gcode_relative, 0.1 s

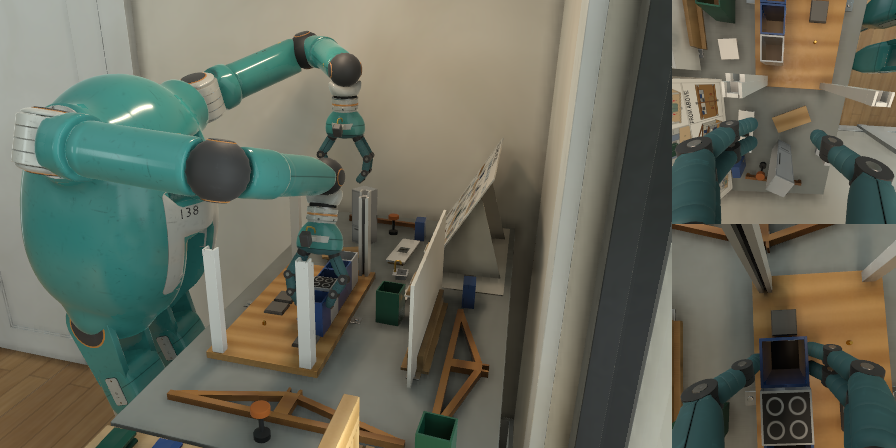R 415 -61 65, 1 -34 -94, -100 -1 -1, 43, tips 0 -30 145, 12 30 146, -12 30 146. L 381 250 225, 0 0 -100, -100 -1 0, 58, tips 0 38 146, 12 -36 146, -12 -37 147. Base. Camera 759 -970 584, -29 89 -35, 95 31 -1

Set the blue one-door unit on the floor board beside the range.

T1 G91 G1 X0.0 Y0.0 Z0.0 A0.0 B0.0 C0.0 S28.0
T1 M100 (thumb) 0.0 -5.9 1.5
T1 M100 (index) 0.0 4.9 1.0
T1 M100 (middle) 0.0 4.9 1.0
T2 G91 G1 X2.3 Y11.9 Z-3.4 A0.0 B0.0 C3.8 S61.7
T2 M100 (thumb) 0.0 1.0 0.0
T2 M100 (index) 0.0 -1.3 0.0
T2 M100 (middle) 0.0 -1.0 0.0
